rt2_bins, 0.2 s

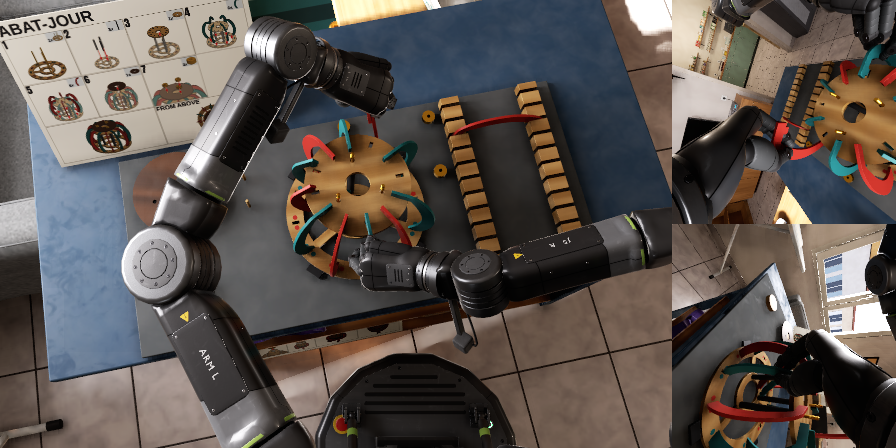R 363 139 156, 54 18 -82, -19 98 9, 0, tips 15 38 124, 24 53 125, 6 54 125, -10 43 56, -22 41 51. L 579 150 268, 32 -11 -94, 32 95 0, 0, tips 15 -41 123, 24 -51 125, 6 -53 125, -10 -43 56, -22 -42 51. Base. Camera 138 190 1165, 27 1 -96, 0 -100 -1

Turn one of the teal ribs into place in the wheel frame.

0 128 128 126 128 128 128 255 128 128 128 128 128 128 128 128 128 128 128 128 128 128 128 128 128 128 128 128 128 255 128 128 128 128 128 128 128 128 128 128 128 128 128 128 128 128 128 128
